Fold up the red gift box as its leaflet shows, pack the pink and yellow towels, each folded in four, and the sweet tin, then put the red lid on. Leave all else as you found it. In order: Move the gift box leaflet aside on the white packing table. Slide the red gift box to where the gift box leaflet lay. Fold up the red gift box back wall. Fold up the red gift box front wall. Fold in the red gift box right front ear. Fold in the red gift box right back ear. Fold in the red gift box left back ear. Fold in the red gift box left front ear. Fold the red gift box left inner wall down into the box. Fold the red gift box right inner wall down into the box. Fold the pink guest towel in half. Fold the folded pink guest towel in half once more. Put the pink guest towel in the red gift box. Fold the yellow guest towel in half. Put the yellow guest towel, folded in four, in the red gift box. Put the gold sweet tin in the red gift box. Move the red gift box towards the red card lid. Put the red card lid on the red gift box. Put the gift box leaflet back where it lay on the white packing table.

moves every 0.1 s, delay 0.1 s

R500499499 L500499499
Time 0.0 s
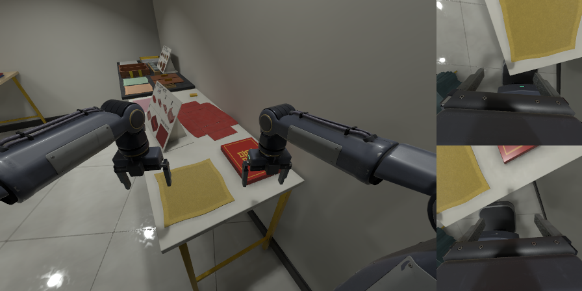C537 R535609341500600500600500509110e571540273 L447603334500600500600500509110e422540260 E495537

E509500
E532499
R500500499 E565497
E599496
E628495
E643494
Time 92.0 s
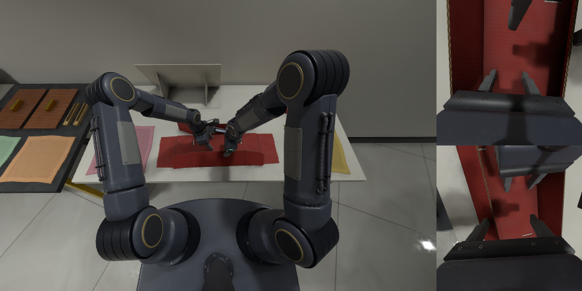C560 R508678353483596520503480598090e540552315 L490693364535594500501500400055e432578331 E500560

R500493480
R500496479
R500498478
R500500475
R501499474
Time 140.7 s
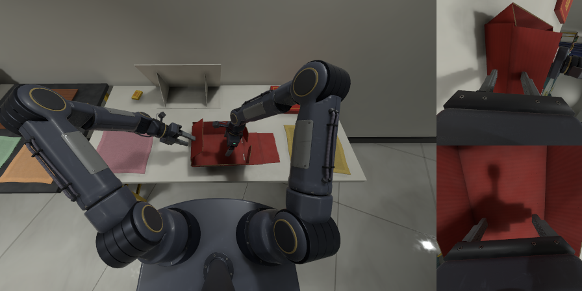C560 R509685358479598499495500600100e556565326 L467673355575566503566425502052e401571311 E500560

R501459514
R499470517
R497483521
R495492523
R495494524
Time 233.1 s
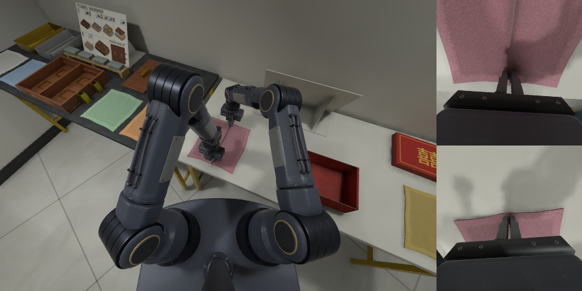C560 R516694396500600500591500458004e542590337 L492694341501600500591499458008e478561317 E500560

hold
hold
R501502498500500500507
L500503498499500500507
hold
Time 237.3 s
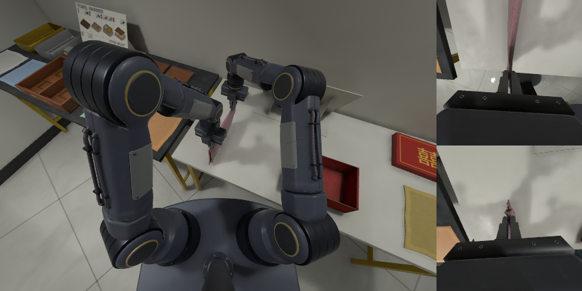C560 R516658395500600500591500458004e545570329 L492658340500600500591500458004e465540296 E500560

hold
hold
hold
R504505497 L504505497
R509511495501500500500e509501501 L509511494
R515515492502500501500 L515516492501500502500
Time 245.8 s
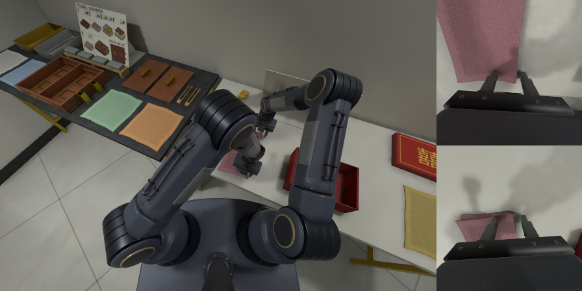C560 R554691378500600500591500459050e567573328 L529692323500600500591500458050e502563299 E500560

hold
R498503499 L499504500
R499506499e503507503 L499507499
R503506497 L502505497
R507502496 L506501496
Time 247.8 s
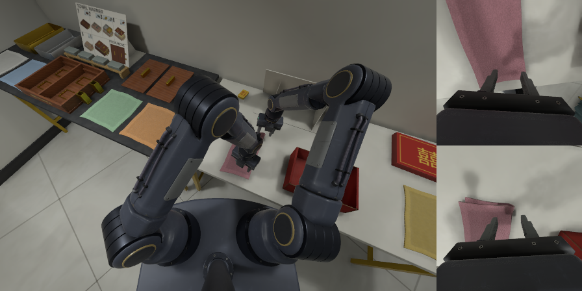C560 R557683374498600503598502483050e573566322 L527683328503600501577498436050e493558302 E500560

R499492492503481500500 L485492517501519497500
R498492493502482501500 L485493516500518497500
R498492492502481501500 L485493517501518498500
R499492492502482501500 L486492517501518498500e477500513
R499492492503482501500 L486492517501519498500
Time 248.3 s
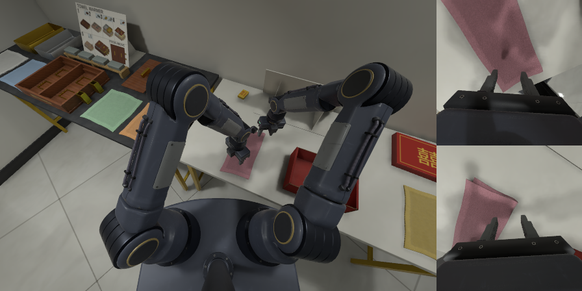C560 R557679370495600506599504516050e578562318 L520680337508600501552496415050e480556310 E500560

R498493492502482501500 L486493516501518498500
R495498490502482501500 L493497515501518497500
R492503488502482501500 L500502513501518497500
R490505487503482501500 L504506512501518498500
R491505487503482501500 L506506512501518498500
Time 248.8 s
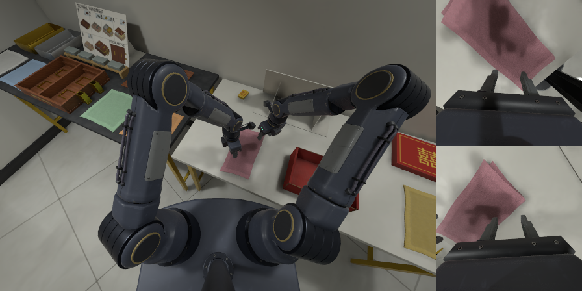C560 R555678365491599508588504547050e583561314 L517678345512599499522496403050e470558317 E500560

R491505487502482500500 L505506512501518498500
R490505487502482500500 L504506512501518497500
R490505487502481501500 L504505512501518497500
R491505487503482501500 L504505512501518498500
R491505487502482501500 L505505512501518498500
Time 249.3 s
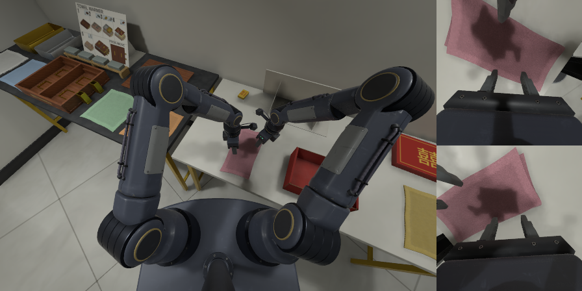C560 R551681359487599509569503573050e585562313 L519682352515599496490497401050e465566324 E500560

R490505487502482501500e509507500 L504506512501518497500
R490505487502482501500 L504505512501518497500
R490507487503483501500 L505507512501517498500
R491515489502489500500 L506515509501511499500
R492523493501495500500 L506523505
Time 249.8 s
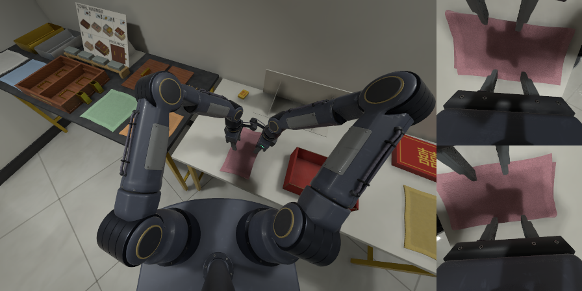C560 R546685353483598509543500590050e588564313 L522685359517598492460499408050e462575330 E500560

R495519496 L503519502
R498511498 L501511501
R499505499 L499505499
R499504499 L499505499
R499503499
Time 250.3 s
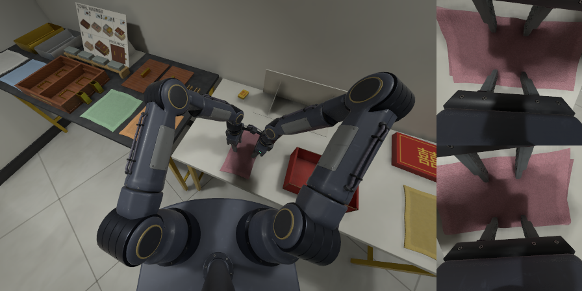C560 R545692352483598508542500591050e586568318 L524692360517598492459500409050e465582332 E500560

hold
hold
R500501499499500500496 L499502499500500500496
hold
hold
hold
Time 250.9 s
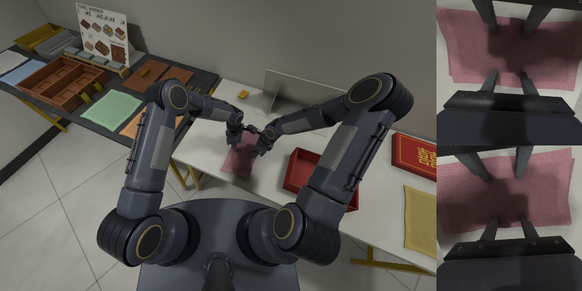C560 R545693352482598508542500591050e586569319 L524693360517598492459500409050e465582333 E500560

R499501499500500500496
L499502499500500500496
R500501499500500500496
L499502499500500500496
R500501499500501500496
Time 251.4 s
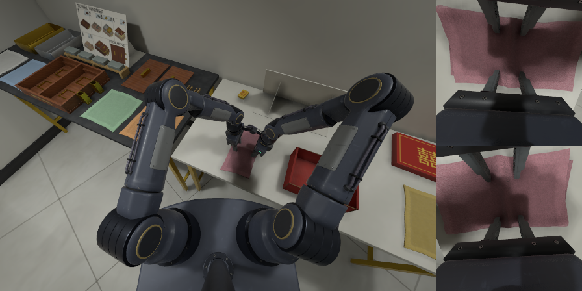C560 R545693352482598508541500591039e586569319 L524693360517598492458500409042e465582333 E500560

L499502498500500500496
R499501499500500500496
L499502498500500500496
R499501499500500500496
L499502499500500500496
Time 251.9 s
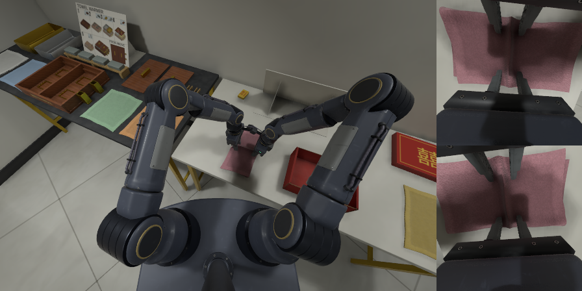C560 R545693352482598508542500591031e586569319 L524693360517598492458500409031e465582333 E500560

R500502499500500500496
L499502499499500500496
R500501499500500500496
L499503499500500500496
R500502499500501500496
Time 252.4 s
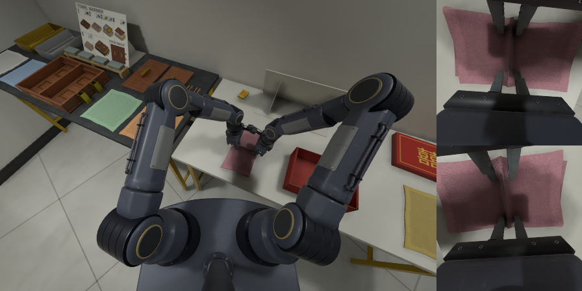C560 R545693352482598508541500591021e586569319 L524693360517598492458500409024e465582333 E500560

L499502498500500500496
R500502499500500499496
L499503498500500500496
R500502498499500500496
L498502498500500500496
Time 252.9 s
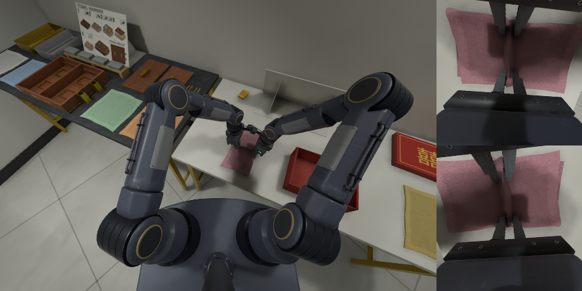C560 R545693352483598509542499591016e585569319 L524693360518598492458500409016e465582333 E500560

R500502498500500500497
L499503499499499500496
R500502499500500499497
hold
R500502499499500500497
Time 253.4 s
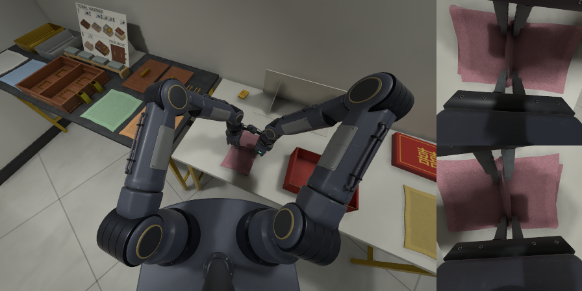C560 R545692352482598509542499591010e586569319 L524693360518598492459500409013e465582333 E500560

L499503498500500500497
hold
L498503498500500500497
hold
R500501498500501500497 L499502499500500501496
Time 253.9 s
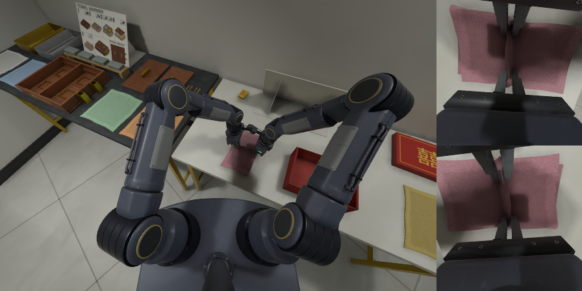C560 R545692352482598508541500591009e586569319 L524692360518598492458500409012e464582333 E500560

R500497498 L499498499
R500492498500500499500 L499494498500500500497
R500489499 L498490498
R499485499 L498486499
R500480499 L499479499
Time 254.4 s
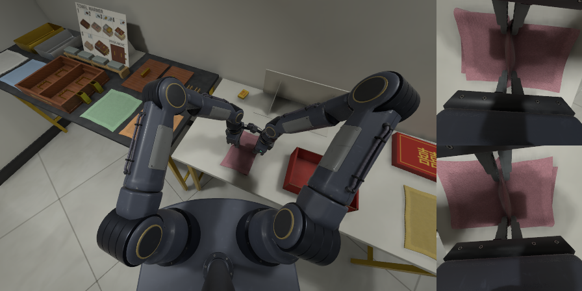C560 R545689352483598508542500591008e586567317 L523690360518598492458500409008e464580332 E500560

R500473499500500500500 L500472499500500500497
R500469499 L500468499
R499470499 L499471499
R499481499 L499481499
R499493499
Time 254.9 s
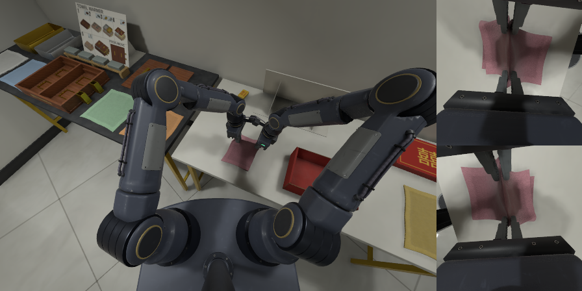C560 R545676352483598508542500591008e588559309 L524677360518598492458500409008e461572329 E500560

hold
hold
L499499499
hold
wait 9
R501486501 L500486501
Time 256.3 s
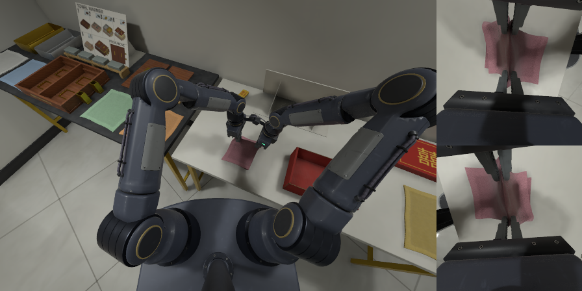C560 R545676352483598508542500591008e589559308 L524676360518598492458500409008e461572328 E500560

R502473503 L501473504
R502466505 L502465505
R502467505 L501467504
R502467505 L501468505
R502467505 L502467505
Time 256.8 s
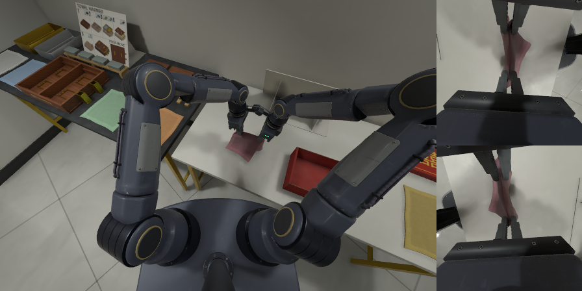C560 R546662354483598508542500591008e590554302 L525662362518598492458500409008e459567326 E500560

R503466506 L503465506
R504464507 L503463508
R503462508 L503463508
R503463508e501494490 L503464508
R504463509 L503463508
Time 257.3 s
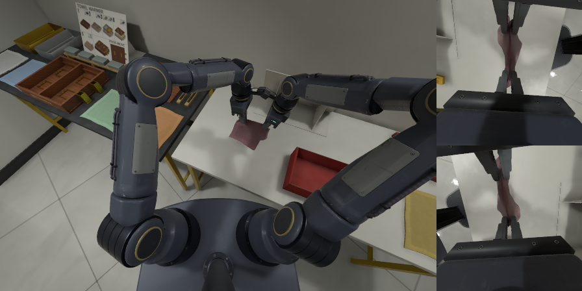C560 R547644358482598508542500591008e589548294 L526645366518598492458500409008e459562323 E500560

R504466508 L503466507
R502478504 L502478504
R500490501 L500490502
hold
hold
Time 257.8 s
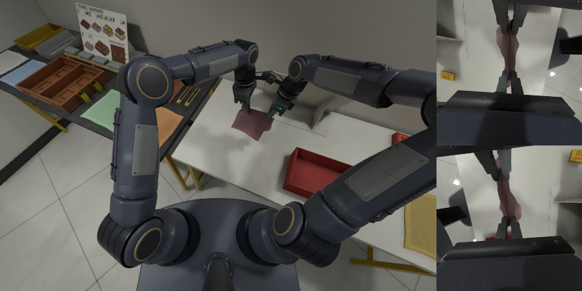C560 R549633361482598508542500591008e589546290 L528633369518598492458500409008e461560321 E500560

hold
hold
hold
L498500498
hold
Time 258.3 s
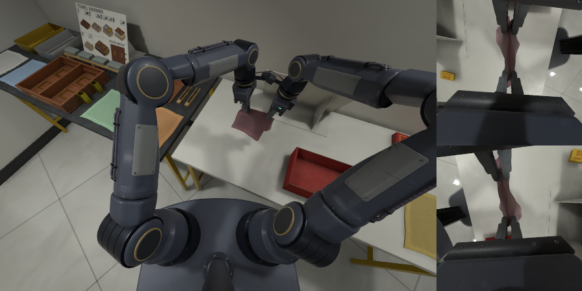C560 R549633361483598508542500591008e589546290 L528634369518598492458500409008e461560321 E500560

hold
R499499498
hold
hold
hold
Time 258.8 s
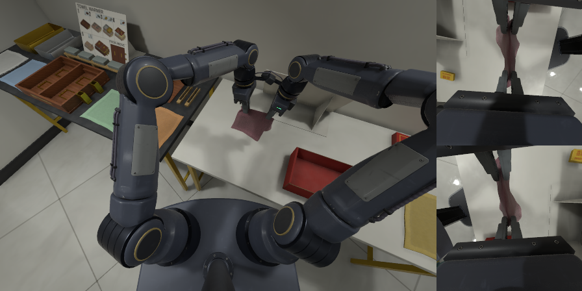C560 R549633361482598508542500591008e589546290 L528634368518598492458500409008e461560321 E500560

hold
hold
R499499499
hold
hold
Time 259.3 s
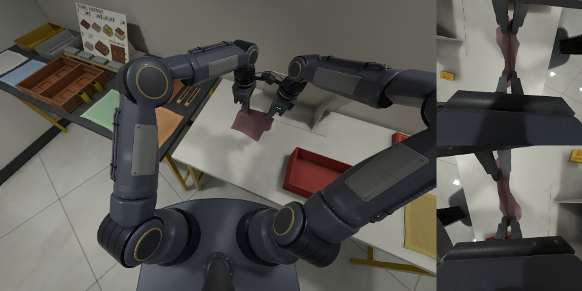C560 R549633361482598508542500591008e589546290 L528634369518598492458500409008e460560321 E500560

hold
hold
hold
hold
hold
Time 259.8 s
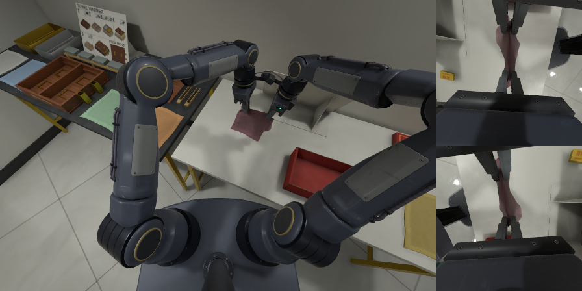C560 R549633361483598508542500591008e589546290 L528634369518598492458500409008e461560321 E500560

hold
B500499500
B498495500
B494487500
B489477500
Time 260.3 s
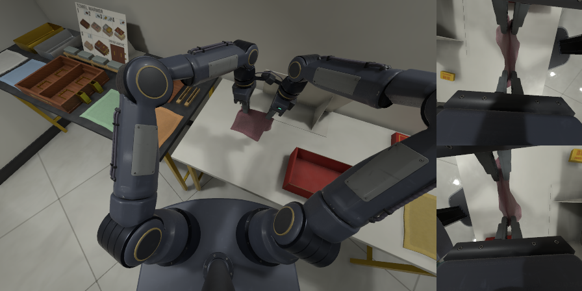C560 R549633361483598508542500591008e589546290 L528634368518598492458500409008e461560321 E500560

B485468500
B481459500
B478452500
B475446501
B472442501
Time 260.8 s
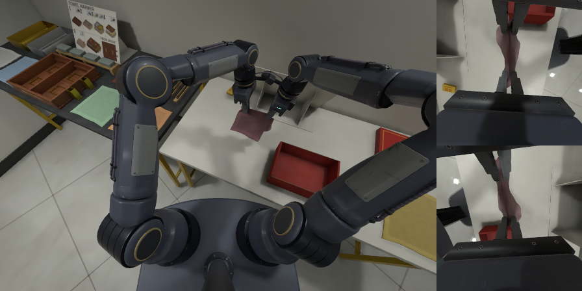C560 R549633361483598508542500591008e587546291 L528634368518598492458500409008e458560322 E500560

B470437500
B469434500
B470434500
B470435500
B471437500
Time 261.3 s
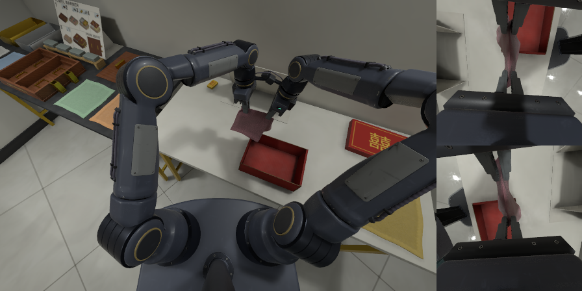C560 R549633361482598508542500591008e586546292 L528634369518598492458500409008e457560323 E500560

B472440500
B475447500
B478453500
L497499500500499500500 B481459501
B486468501
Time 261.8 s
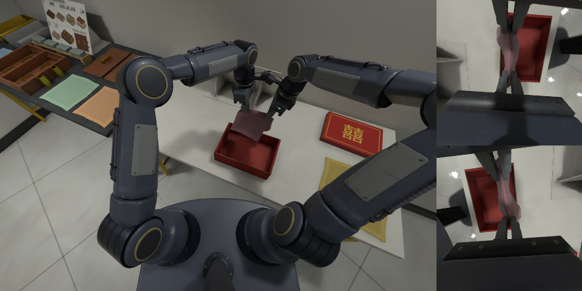C560 R548633361482598508542500591008e587546291 L527634369518598492458500409008e458560322 E500560

B490478500
B494488500
hold
hold
hold
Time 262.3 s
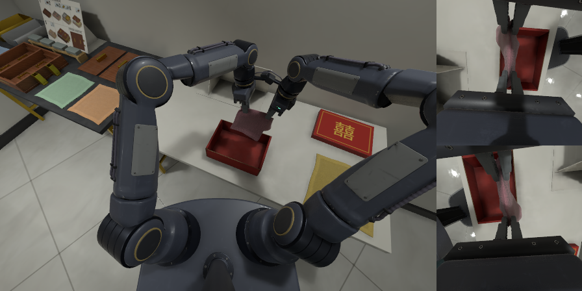C560 R548633361483598508542500591008e589546291 L527634369518598492459500409008e460560321 E500560

L500499499
hold
hold
hold
hold
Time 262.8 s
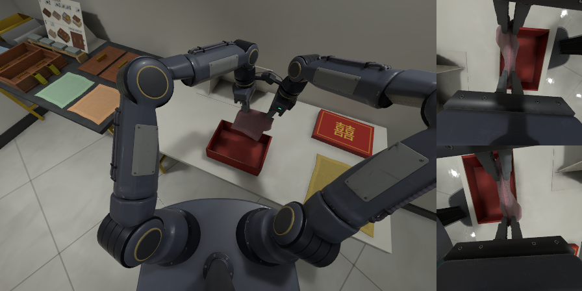C560 R549633361482598508542500591008e589546290 L528634369518598492459500409008e461560321 E500560

hold
hold
hold
hold
hold
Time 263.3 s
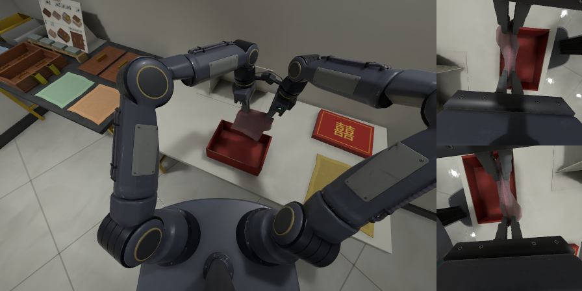C560 R549633361483598508542500591008e589546290 L528634369518598492459500409008e461560321 E500560

hold
hold
hold
hold
hold
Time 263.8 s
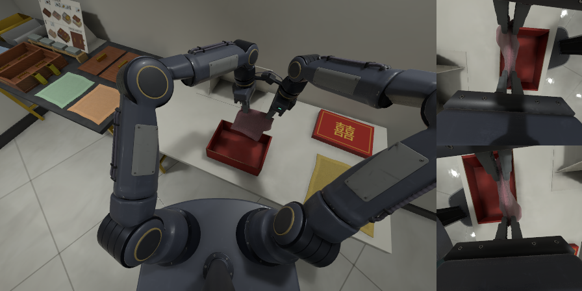C560 R549633361483598508542500591008e589546290 L528634369518598492459500409008e461560321 E500560

hold
hold
hold
R496514491504505498500 L497513494504505498500
R493529484507510496500 L496528491507510497500
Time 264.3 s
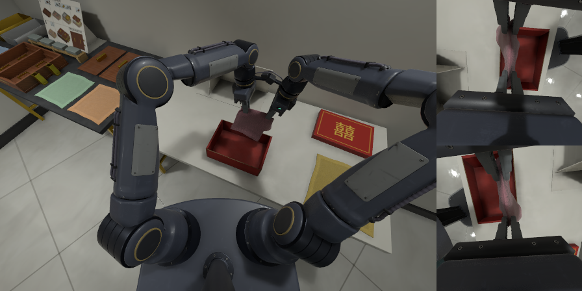C560 R549633361483598508542500591008e589546290 L528634369518598492458500409008e461560321 E500560

R493537482509511494500 L496536491510512495500
R497535489510510493500 L500536497511511494500
R500537495512509492500 L503537502512509492500
R502538499513508491500 L505538506513508491500
R502533502511505493500 L504534506510505492500
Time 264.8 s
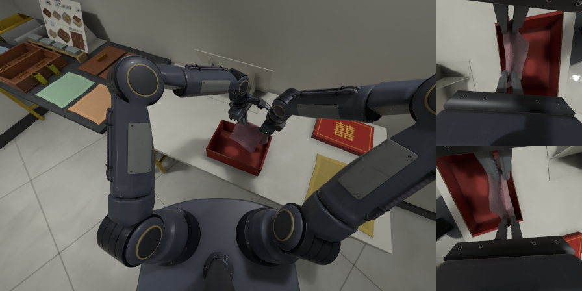C560 R547653356497596528556479580007e584543291 L528653367527596506444521420008e455560322 E500560

R502527503507502496500 L503527504507502495500
R500521499503500498500 L499521499503499498500
R496517495501498499500 L494516494502498499500
R490514493501496499500 L488514489501496499500
R487515491500494499500 L484514487500494500500
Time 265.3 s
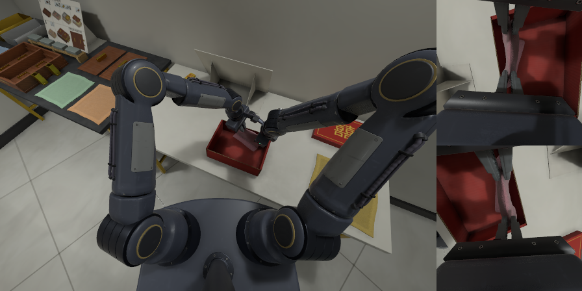C560 R547665355502594535555470578007e575545301 L528665367533593514444531423007e455564325 E500560

R487514490499493500500 L483515486499492501500
R488513491499493501500 L485514486499493501500
R492509493 L490509489
L496502495500498500500
hold
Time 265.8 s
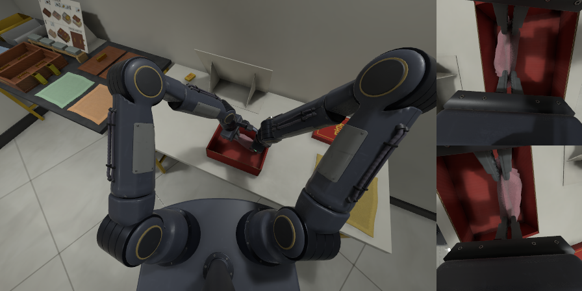C560 R542672352498594534548471583007e572548306 L521672361531594515452530418007e456561323 E500560

hold
hold
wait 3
R503482505e508493487 L503482505
R507464511 L506464511
R510451516500498500500 L509450516500499500500
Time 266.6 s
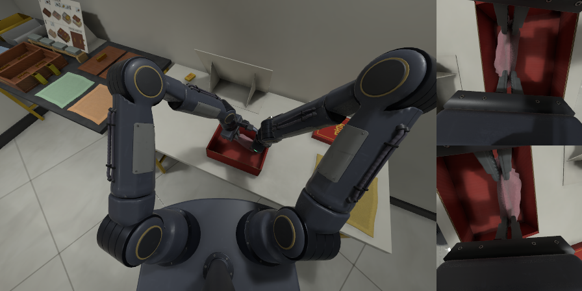C560 R542670352498594534548471583007e573547305 L522670362531594515452529417007e456561322 E500560

R511448518 L510448517500498500500
R513447524500498499500 L512447523
R513452527 L513452528
R514466532501499499500 L514466533501499499500
R515481536502499499500 L515481536502499499500
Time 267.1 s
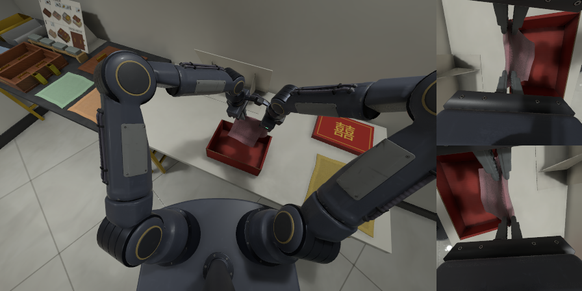C560 R548644364498594534546471584007e582542290 L527645373531594516454529416007e454557319 E500560

R515501533503500498500 L514501533503500498500
R513513529504500498500 L513513529504500498500
R507524516505500497500 L507524517505500497500
R501529503505500497500 L501528504506499497500
R494528487507500496500 L493528488507499496500
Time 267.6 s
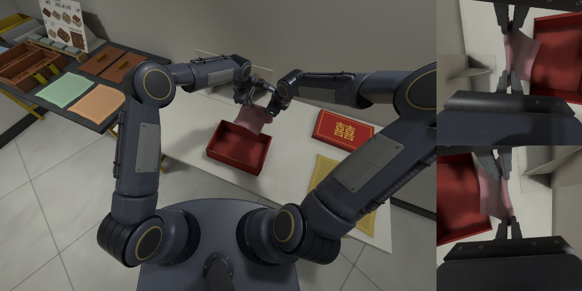C560 R555645379500592539546466582007e583546297 L534645388533592520454534418007e460566325 E500560

R489526475508500495500e478493505 L489526475508500496500
R484523466507499496500 L485523466507500496500
R483524462505500497500 L483523462505500497500
R483524461502500499500 L483524461
R483524462499500500500 L483524462499500500500
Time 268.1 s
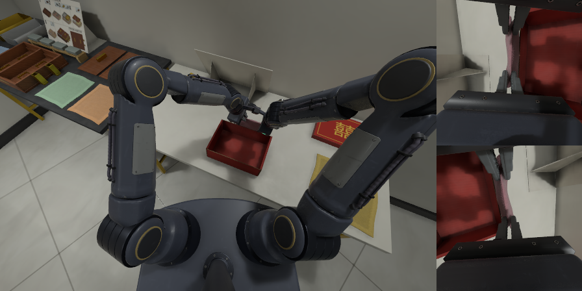C560 R550659367505587548543454578007e573544301 L529659376538587530457546422007e457559321 E500560

R484525463495500503500 L484525463495500503500
R485525466493500504500 L485525466492500505500
R490517477494501503500 L490518477494500504500
L495507490
L498500497499500500500
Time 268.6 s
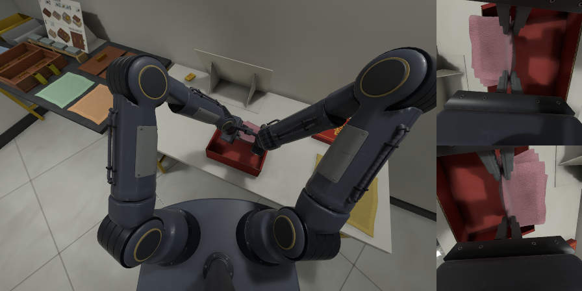C560 R542671350502591542545462581007e572548306 L522671360535591524456538419007e460557319 E500560

L499498499
hold
hold
hold
L500499499
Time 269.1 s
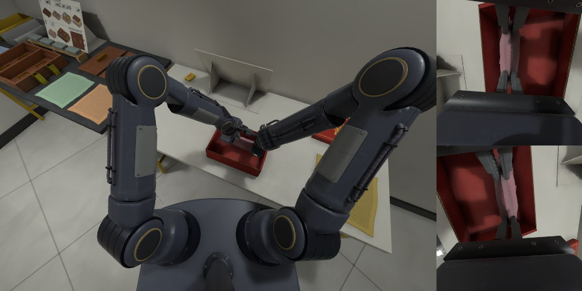C560 R542671350502591541545462581007e572548306 L522671359535591523456538419007e459557319 E500560

R501500499 L500499500
hold
L500499499
R499499499
hold
hold
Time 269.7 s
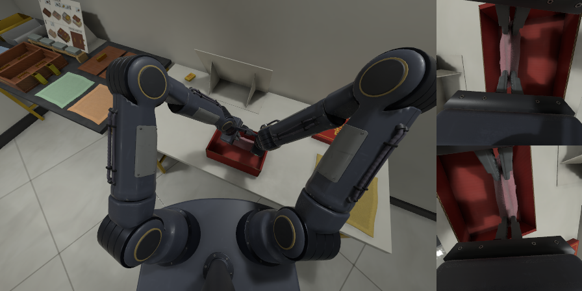C560 R542671350502591541545462581007e572548306 L522671359535591523456538419007e459557319 E500560

hold
R495511488495500503500 L494511488495500503500
R490523476490500506500 L490523477490500506500
R488530472487500508500 L488530473487500508500
R490528477487500508500 L490528477487500507500
R492526481488500507500 L491526480488500506500
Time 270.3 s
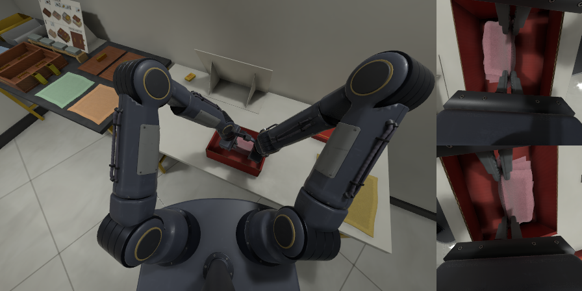C560 R539680342494596529547477585007e573552311 L519680352527596511453523415007e460561322 E500560

R493522484490500505500 L492522484490500505500
R495518486491500504500 L495517488492501505500
R497512491493499504500e488505509 L496511491493500504500
R498506495e491502505 L497505495
R499502497499500501500e495501502 L498502497498500501500
